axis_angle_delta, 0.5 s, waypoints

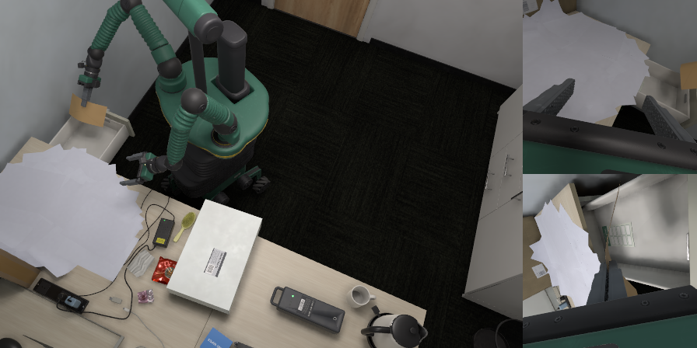R 433 -451 859, 67 30 -68, -63 -27 -73, 2. L 493 43 947, 57 -63 -52, -73 -68 2, 110. Base. Camera 664 957 2528, -34 -29 -89, -74 67 6

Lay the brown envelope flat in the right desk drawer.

right position: 0.0 0.1 0.1; rotation: -0.41 -0.86 -0.30 0.3; gripper: 0.0
left position: -0.1 0.1 0.0; rotation: -0.74 -0.67 0.08 0.2
base: 0.3 -0.6 0.0
